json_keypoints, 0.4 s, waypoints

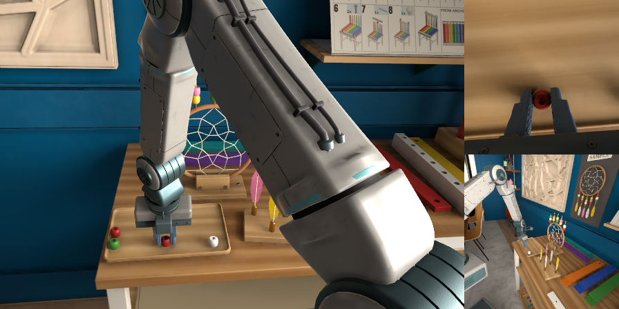R 575 -24 24, 22 -11 -97, -45 -90 0, 20. Base. Camera -22 242 590, 71 -52 -48, -56 -82 5
{"arm": {"points": [549.3, -10.5, 139.9, 584.2, -5.8, 23.5, 566.5, -41.3, 23.5]}, "base": [0.0, 0.0, 0.000]}

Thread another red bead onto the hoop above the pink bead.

{"arm": {"points": [549.2, -10.5, 153.1, 581.9, -10.3, 36.6, 568.7, -36.7, 36.6]}, "base": [-0.1, 0.2, 0.000]}
